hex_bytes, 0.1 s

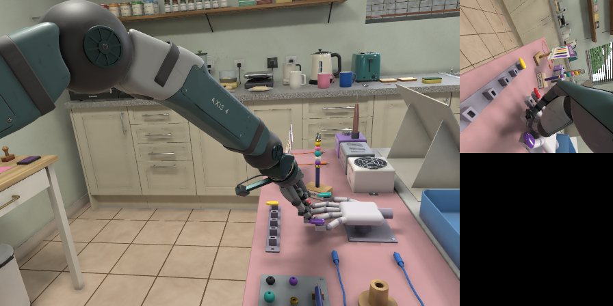R 152 389 684, 43 89 -10, 25 -1 97, 2, tips 14 34 124, 16 58 125, 7 45 63. Base. Camera 452, -2 32 95, 100 7 0

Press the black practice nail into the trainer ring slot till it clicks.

800800800800800800FFF800800800800800800800800800800800800
